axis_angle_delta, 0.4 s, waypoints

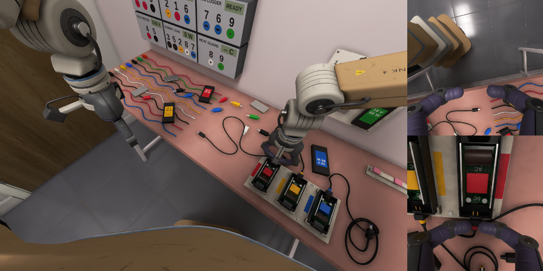R 384 -193 27, 6 -11 -99, 50 86 -7, 9, tips 0 -13 131, 0 12 131. L 289 233 206, 0 0 -100, 64 77 0, 32, tips 0 25 130, 0 -24 131. Base. Head 9 54. Camera 89 12 525, 58 9 -81, 16 -99 0

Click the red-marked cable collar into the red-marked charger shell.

right position: 0.1 0.0 -0.3; gripper: 0.0; thumb: 0.0 1.6 -1.1; index: 0.0 -2.3 -1.6
left position: 0.0 0.0 0.0; rotation: 0.10 0.57 0.82 0.4; gripper: 3.2; thumb: 0.0 0.1 0.0; index: 0.0 -0.1 0.0
base: 0.0 0.0 0.0
